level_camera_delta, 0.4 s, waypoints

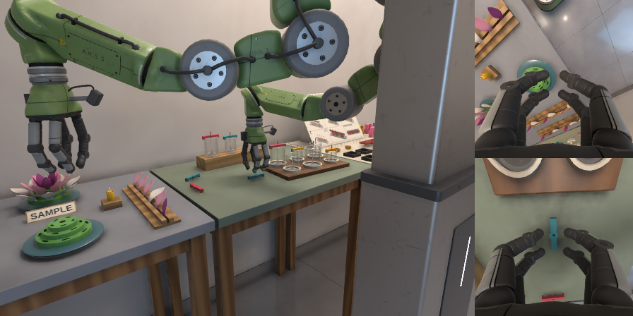R 55 305 1013, 0 100 -1, 47 -1 -88, 31, tips 18 -23 146, 18 24 146, -18 24 146, -18 -23 146. L -337 143 537, 0 100 0, -5 0 -100, 16, tips 18 16 146, 18 -16 146, -18 -16 146, -18 16 146. Base. Camera 1149, -1 26 97, 100 4 0

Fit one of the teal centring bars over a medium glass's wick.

R503515501501499500492t500504500i500496500m500496500r500504500 L500500500500500500501i500499500m500499500r500501500 B500500500
